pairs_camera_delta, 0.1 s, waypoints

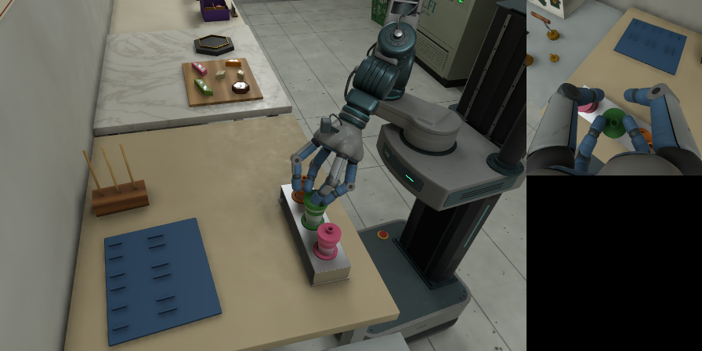R 105 33 819, -45 87 19, -12 -27 95, 51, tips 0 -36 157, 35 0 157, 0 35 157, -35 0 157. Base. Camera 735, 2 -74 -67

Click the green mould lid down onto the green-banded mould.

position x=+2 y=+2 z=+5 rotation rx=-0.1 ry=-0.2 rz=+0.1 grip=-3 thumb thumb_x=+0 thumb_y=+0 thumb_z=+1 index index_x=+0 index_y=+0 index_z=+0 middle middle_x=+0 middle_y=+1 middle_z=+0 ring ring_x=-1 ring_y=+0 ring_z=+0 | base forward=+1 left=+0 turn_left=+0.0
